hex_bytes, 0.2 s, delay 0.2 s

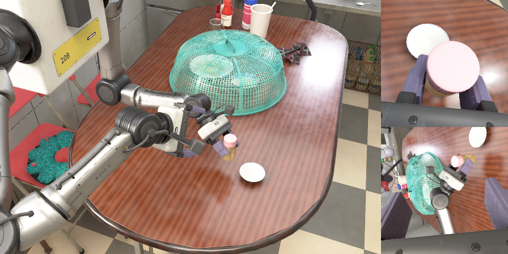R 9 595 646, 65 55 52, -18 78 -60, 94. L 130 832 822, 59 53 -60, -71 0 -70, 41. Base. Camera 925, 0 67 74, 100 -1 0

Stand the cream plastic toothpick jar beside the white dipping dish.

800800800800800800000800800800800800800AA17F8800800
